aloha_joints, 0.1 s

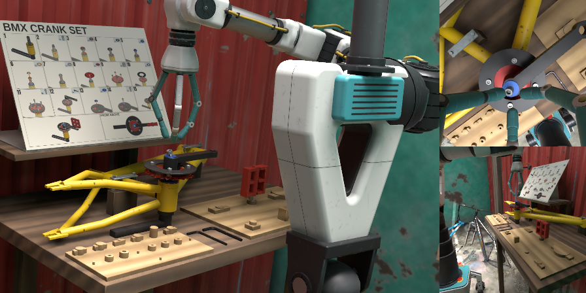R joints 100 29 -79 108 99 -101 -130, 548 -38 217, -1 0 -100, -87 -50 1, 22, tips 0 -17 200, 15 9 199, -15 9 200. Torso joints 308. Base. Camera -675 800 531, 76 -61 -22, -60 -79 11
[1.740, 0.507, -1.387, 1.889, 1.730, -1.768, -2.261, 0.12, 0.000, -0.017, 0.200, 0.015, 0.009, 0.199, -0.015, 0.009, 0.200, 0.308, 0.000, 0.000, 0.000]

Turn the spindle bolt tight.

[1.722, 0.505, -1.375, 1.888, 1.717, -1.777, -2.636, 0.12, 0.000, -0.018, 0.200, 0.015, 0.008, 0.199, -0.015, 0.009, 0.200, 0.310, 0.000, 0.000, 0.000]
